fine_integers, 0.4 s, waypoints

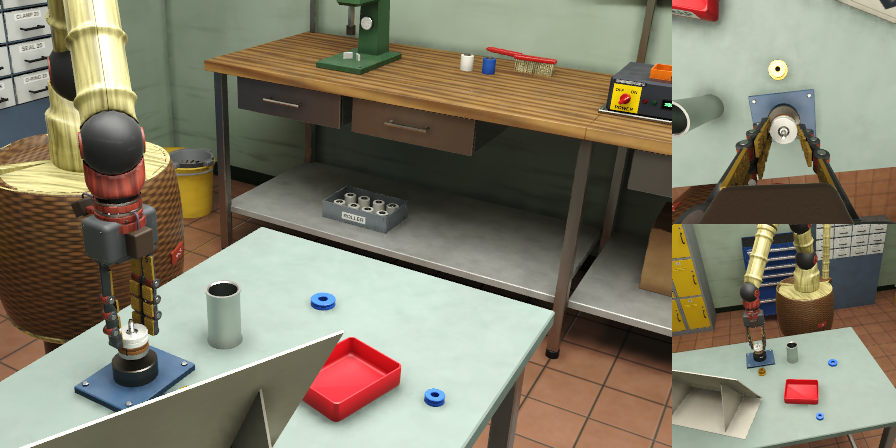R 328 -482 96, 0 0 -100, -40 -92 0, 42. Camera 789 -1364 704, -17 89 -42, 98 19 2
32832,-48194,9615,30721,-6424,16,4210

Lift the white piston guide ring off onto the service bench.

32632,-47547,13702,30728,-6422,9,3342
